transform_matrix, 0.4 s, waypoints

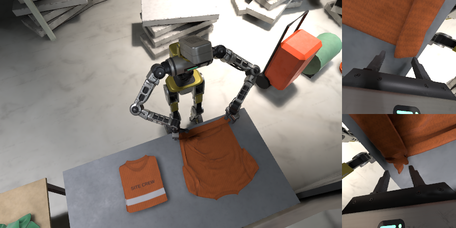R 369 -226 832, 0 0 -100, 94 -34 0, 52. L 391 225 832, 0 0 -100, -98 -17 0, 72. Base. Camera 967 -422 2430, -44 13 -89, 35 94 -4
right matrix: 0.343 0.939 -0.004 0.369 0.939 -0.343 -0.003 -0.226 -0.005 -0.003 -1.000 0.832; gripper: 0.052
left matrix: 0.174 -0.985 -0.004 0.391 -0.985 -0.174 0.001 0.225 -0.002 0.004 -1.000 0.832; gripper: 0.072
base: 0.000 0.000 0.000

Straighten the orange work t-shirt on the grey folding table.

right matrix: 0.343 0.939 -0.005 0.369 0.939 -0.343 -0.003 -0.226 -0.005 -0.003 -1.000 0.809; gripper: 0.053
left matrix: 0.182 -0.983 0.003 0.391 -0.983 -0.182 0.001 0.225 0.000 -0.003 -1.000 0.809
